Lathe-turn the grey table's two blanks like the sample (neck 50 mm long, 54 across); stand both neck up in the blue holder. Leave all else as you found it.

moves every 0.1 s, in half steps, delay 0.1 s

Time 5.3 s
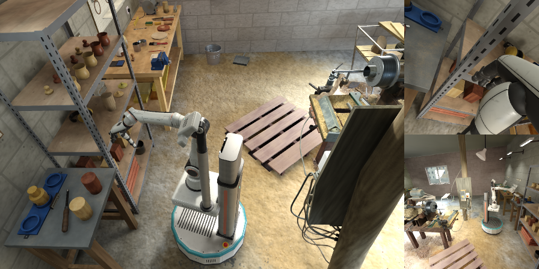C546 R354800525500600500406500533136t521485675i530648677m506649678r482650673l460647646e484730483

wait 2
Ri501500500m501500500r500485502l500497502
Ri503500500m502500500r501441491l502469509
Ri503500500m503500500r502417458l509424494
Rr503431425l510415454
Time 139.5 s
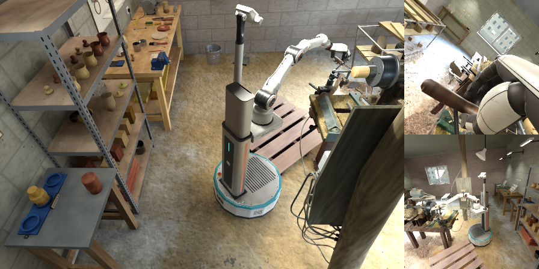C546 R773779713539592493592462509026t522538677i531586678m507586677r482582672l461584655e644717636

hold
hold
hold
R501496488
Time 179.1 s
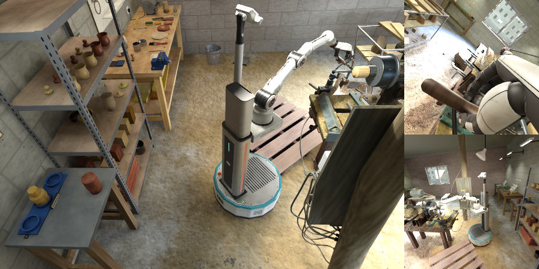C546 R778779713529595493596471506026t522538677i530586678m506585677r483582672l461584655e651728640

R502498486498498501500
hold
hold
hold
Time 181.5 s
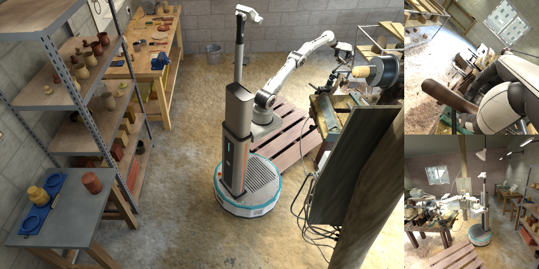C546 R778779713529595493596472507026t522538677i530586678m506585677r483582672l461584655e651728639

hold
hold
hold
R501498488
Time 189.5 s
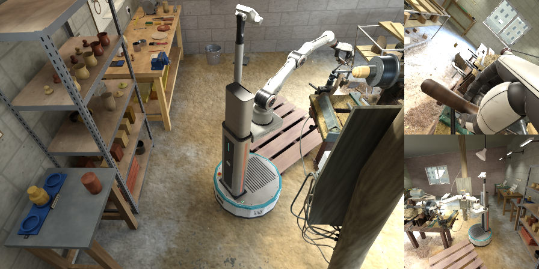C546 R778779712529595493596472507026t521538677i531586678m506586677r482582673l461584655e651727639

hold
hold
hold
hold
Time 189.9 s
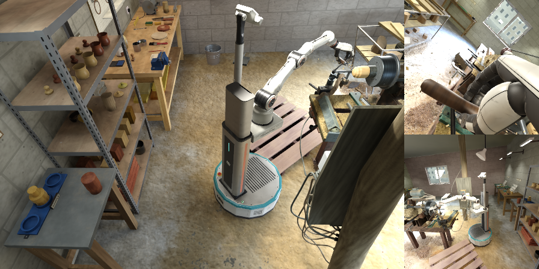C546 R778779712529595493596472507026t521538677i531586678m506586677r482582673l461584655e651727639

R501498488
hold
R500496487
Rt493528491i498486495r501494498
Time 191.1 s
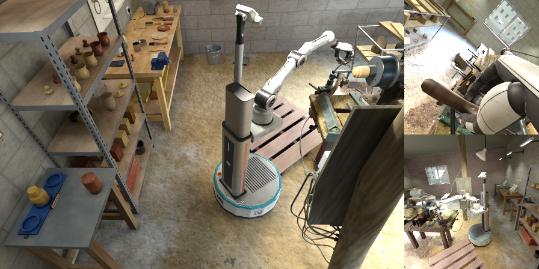C546 R778779712529595493596472507026t521538677i529586678m506586677r483581673l461584655e651727639

hold
hold
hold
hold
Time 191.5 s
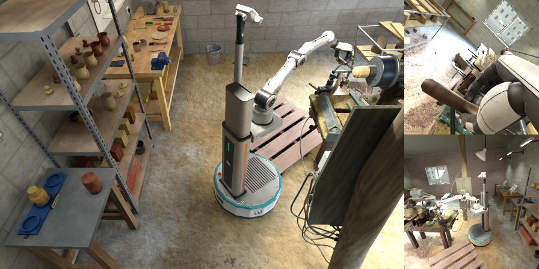C546 R778779712529595493596472507026t521538677i529586678m506586677r483581673l461584655e651727639

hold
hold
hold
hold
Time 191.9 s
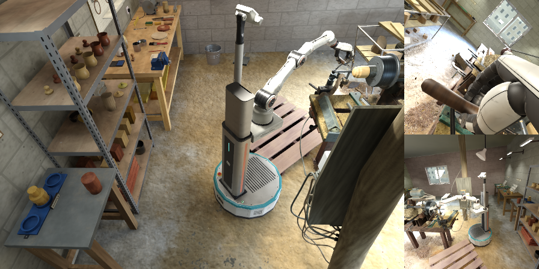C546 R778779712529595493596472507026t521538677i529586678m506586677r483581673l461584655e651727639

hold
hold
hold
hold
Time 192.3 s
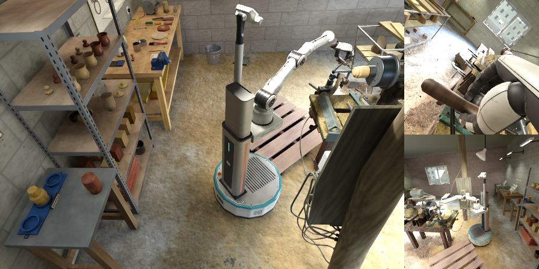C546 R778779712529595493596472507026t521538677i529586678m506586677r483581673l461584655e651727639

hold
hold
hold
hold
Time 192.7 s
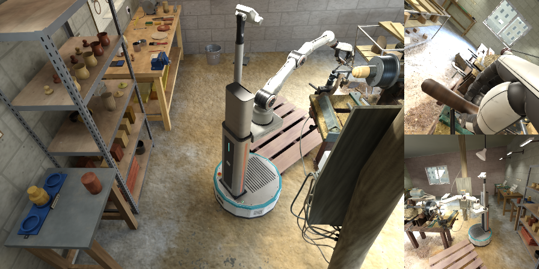C546 R778779712529595493596472507026t521538677i529586678m506586677r483581673l461584655e651727639

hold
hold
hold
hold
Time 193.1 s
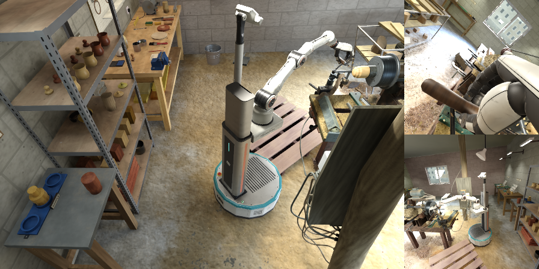C546 R778779712529595493596472507026t521538677i529586678m506586677r483581673l461584655e651727639

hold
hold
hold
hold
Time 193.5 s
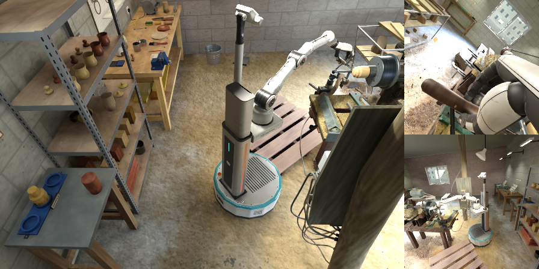C546 R778779712529595493596472507026t521538677i529586678m506586677r483581673l461584655e651727639

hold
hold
Rt492528491i500487496r501494497
hold
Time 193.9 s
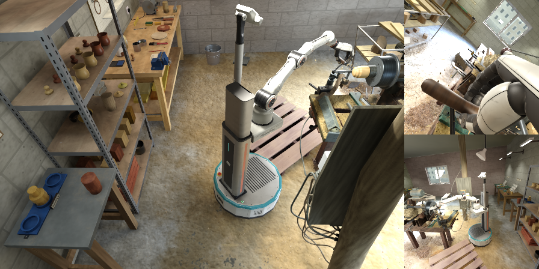C546 R778779712529595493596472507026t521538677i529586678m506586677r483581673l461584655e651727639

hold
R501496488
hold
hold
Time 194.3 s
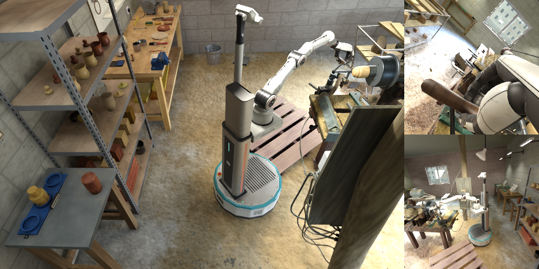C546 R778779712529595493596472507026t521538677i530586678m506586677r483582673l461584655e651727639

R500496487
hold
hold
hold
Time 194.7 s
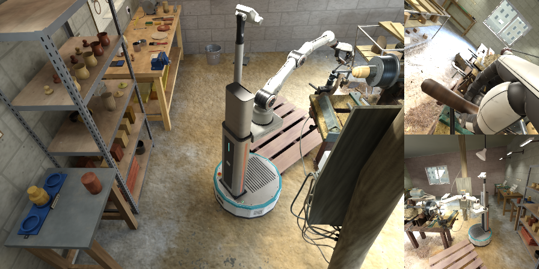C546 R778779712529595493596472507026t521538677i530586678m506586677r483582673l461584655e651726638

hold
hold
hold
hold
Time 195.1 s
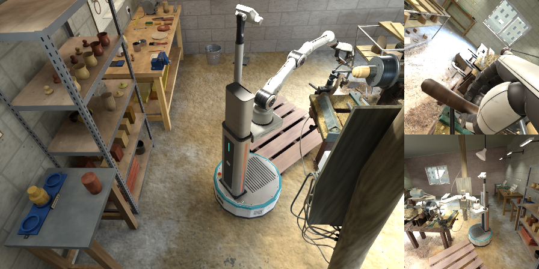C546 R778779711529595493596472507026t521538677i530586678m506586677r483582673l461584655e651726638

hold
hold
hold
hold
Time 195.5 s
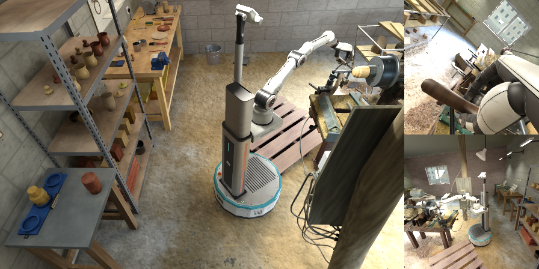C546 R778779711529596493596472507026t521538677i530586678m506586677r483582673l461584655e651726638

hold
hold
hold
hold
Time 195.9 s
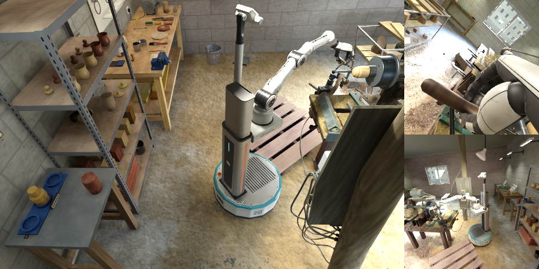C546 R778779711529595493596472507026t521538677i530586678m506586677r483582673l461584655e651726638

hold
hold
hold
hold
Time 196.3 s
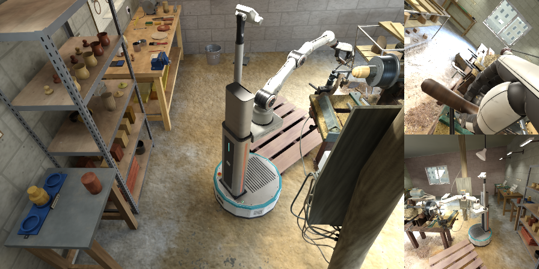C546 R778779711529595493596472507026t521538677i530586678m506586677r483582673l461584655e651726638

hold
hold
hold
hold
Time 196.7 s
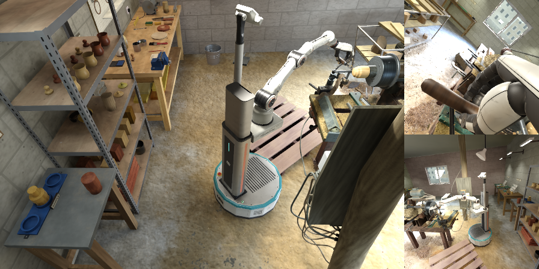C546 R778779711529595493596472507026t521538677i530586678m506586677r483582673l461584655e651726638

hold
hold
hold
R501498488
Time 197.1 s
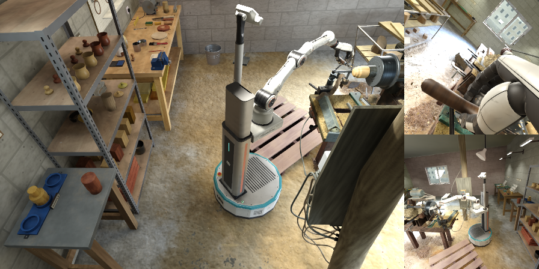C546 R778779711529595493596472507026t521538677i530586678m506586677r483582672l461584655e651726638

hold
hold
hold
R500498487
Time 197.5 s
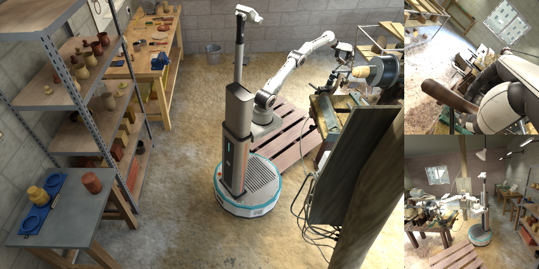C546 R778779711529595493596472507026t521538677i530586678m506586677r483582672l461584655e651726638

hold
hold
hold
hold
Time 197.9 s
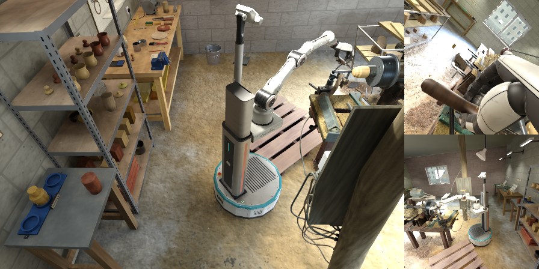C546 R778779711529595493596472507026t521538677i530586678m506586677r483582672l461584655e651726638

hold
hold
hold
hold
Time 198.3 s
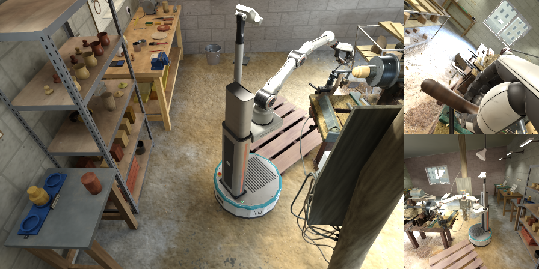C546 R778779711529595493596472507026t521538677i530586678m506586677r483582672l461584655e651726638

Rt493528491r500495498
hold
hold
hold
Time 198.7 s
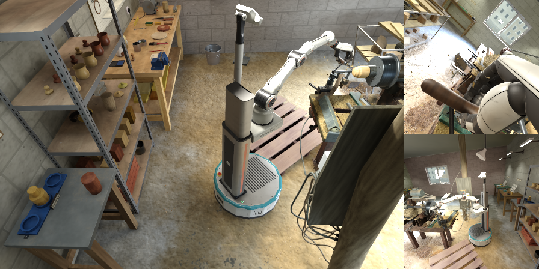C546 R778779711529595493596472507026t521538677i530586678m506586677r482582672l461584655e651726638

hold
hold
hold
hold
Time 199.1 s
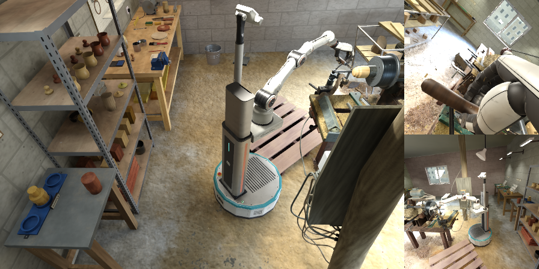C546 R778779711529595493596472507026t521538677i530586678m506586677r482582673l461584655e651726638

hold
hold
hold
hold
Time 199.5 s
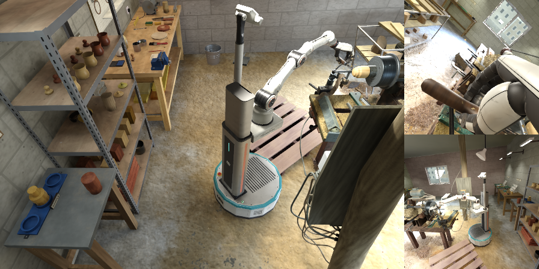C546 R778779711529595493596472507026t521538677i530586678m506586677r482582673l461584655e651726638

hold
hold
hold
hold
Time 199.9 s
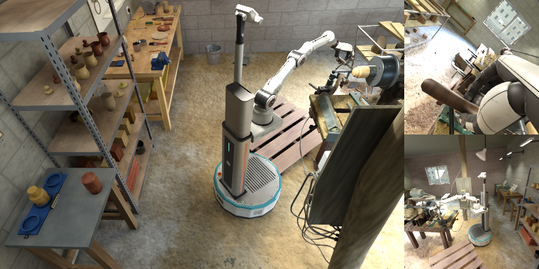C546 R778779711529595493596472507026t521538677i530586678m506586677r482582673l461584655e651726638

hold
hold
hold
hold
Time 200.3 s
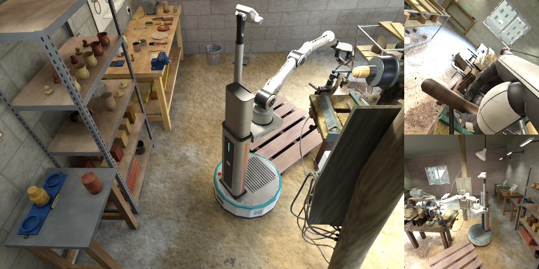C546 R778779711529595493596472507026t521538677i530586678m506586677r482582673l461584655e651726638

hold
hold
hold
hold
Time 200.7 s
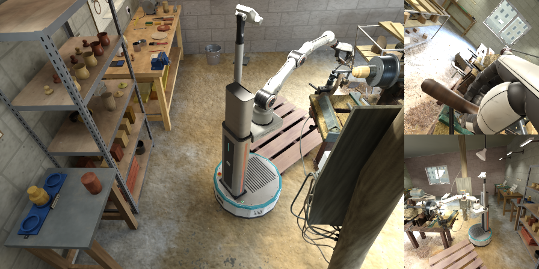C546 R778779711529595493596472507026t521538677i530586678m506586677r482582673l461584655e651726638

R502498486
hold
hold
hold
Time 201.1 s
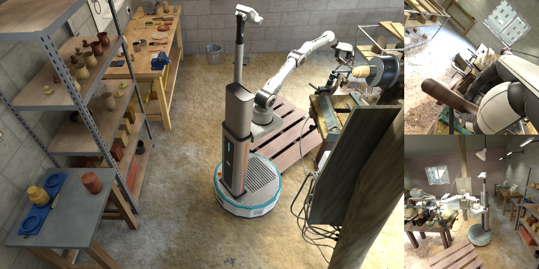C546 R778779711529595493596472507026t521539677i530586678m506586677r482582673l461584655e651726638

hold
hold
hold
hold
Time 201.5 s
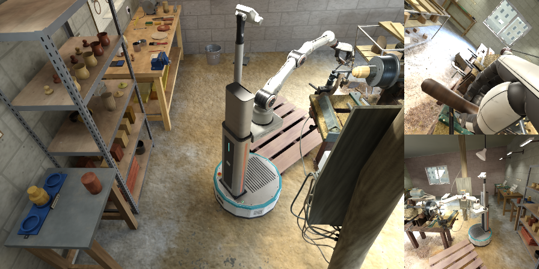C546 R778779711529595493596472507026t521539677i530586678m506586677r482582673l461584655e651726638

hold
hold
hold
R500498487497500499500
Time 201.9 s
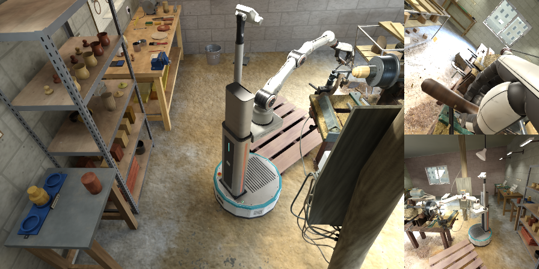C546 R778779711529595493596472507026t521539677i530586678m506586677r482582673l461584655e651726638

hold
hold
R503498487
hold
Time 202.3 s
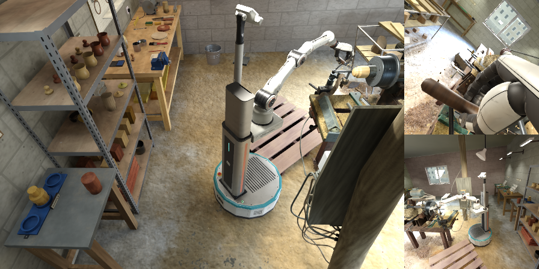C546 R778779711529595492595471507026t522539677i530586678m506586677r482582673l461584655e651726638

hold
hold
hold
hold
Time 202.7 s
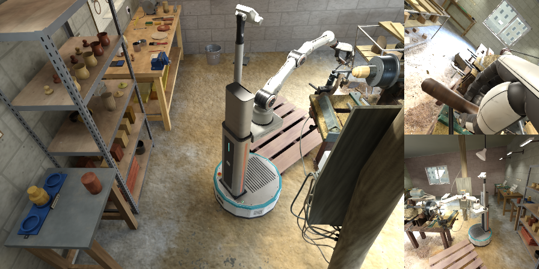C546 R778779711529595492595471507026t521539677i530586678m506586677r482582672l461584655e651726638

hold
hold
hold
hold
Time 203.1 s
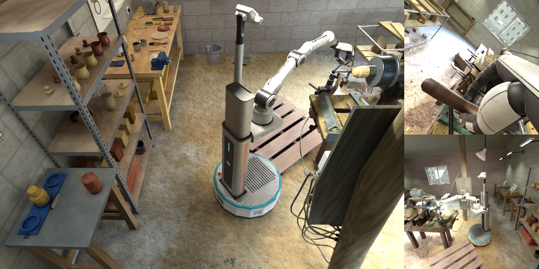C546 R778779711529595492595471507026t521539677i530586678m506586677r482582673l461584655e651726638

hold
hold
hold
hold
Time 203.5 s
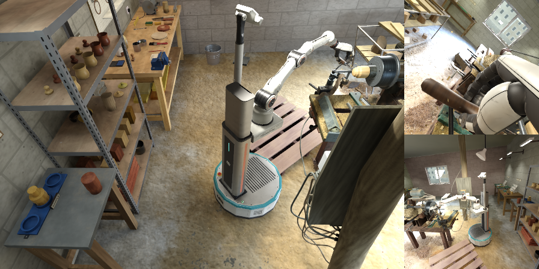C546 R778779711529595492595471507026t521539677i530586678m506586677r482582672l461584655e651726638

Rm500491496
hold
hold
hold
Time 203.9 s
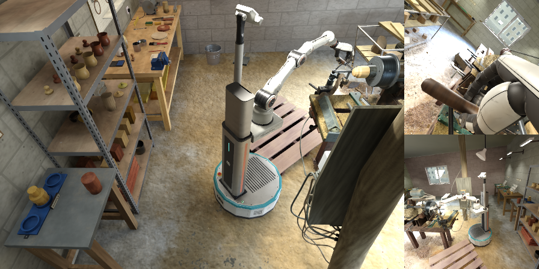C546 R778779711529595492595471507026t521539677i530586678m506586677r482582672l461584655e651726638

R500498487
hold
hold
hold
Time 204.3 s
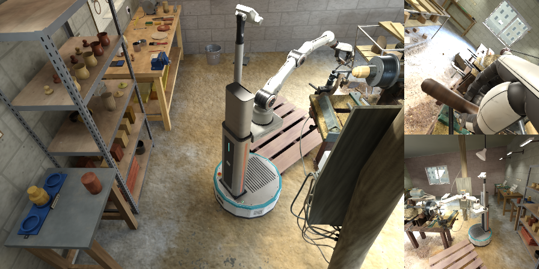C546 R778779711529595492595471508026t521539677i530586678m506586677r482582672l461584655e650725638

hold
hold
R503498487
hold
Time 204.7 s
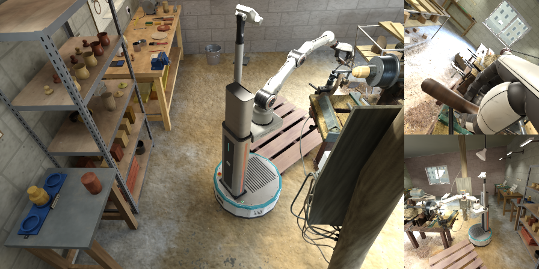C546 R778779711529595492596471508026t521539677i530586678m506586677r482582672l461584655e650725638

hold
hold
hold
hold
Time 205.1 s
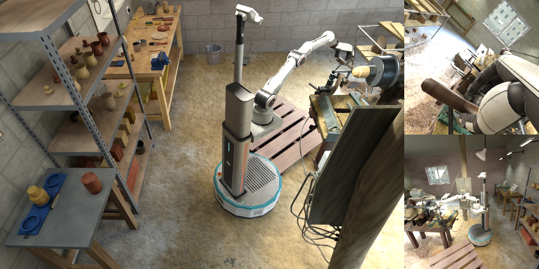C546 R778779711529595492595471507026t521539677i530586678m506586677r482582672l461584655e651725638

hold
hold
hold
hold
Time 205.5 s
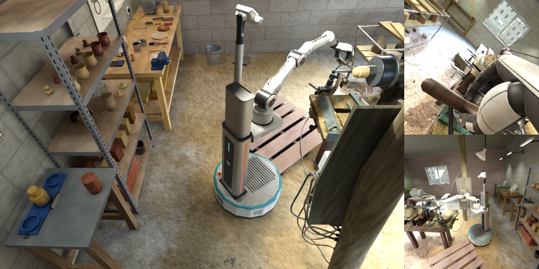C546 R778779711529595492595471507026t521539677i530586678m506586677r482582672l461584655e651725638

hold
hold
hold
hold
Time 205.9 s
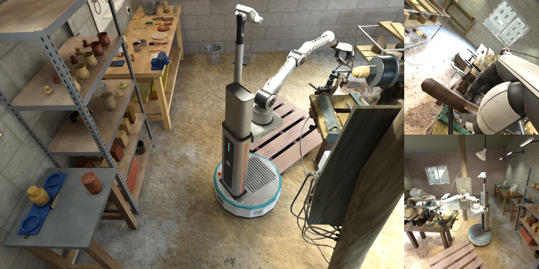C546 R778779711529595492595471507026t521539677i530586678m506586677r482582672l461584655e651725638

hold
hold
R500498487
hold
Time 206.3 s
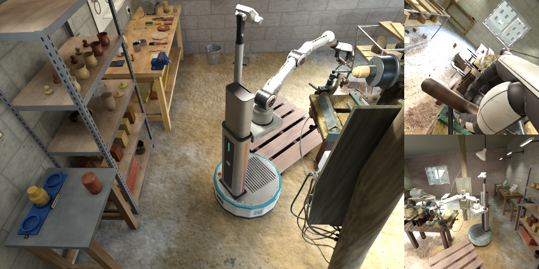C546 R778779710529595492596471508026t521539677i530586678m506586677r482582672l461584655e650725638

hold
hold
hold
hold
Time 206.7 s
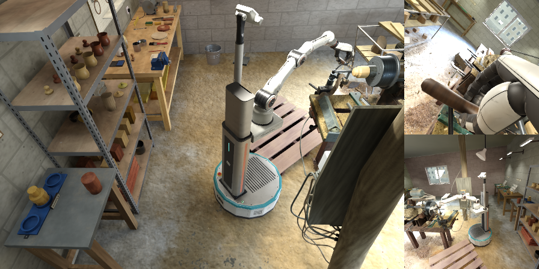C546 R778779710529595492595471508026t521539677i530586678m506586677r482582672l461584655e650725638

hold
hold
hold
hold
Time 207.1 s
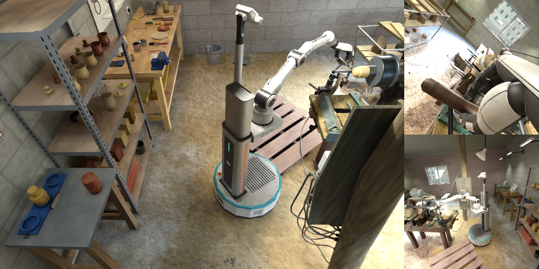C546 R778779710529595492595471508026t521539677i530586678m506586677r482582672l461584655e650725638

hold
hold
R502498486
hold
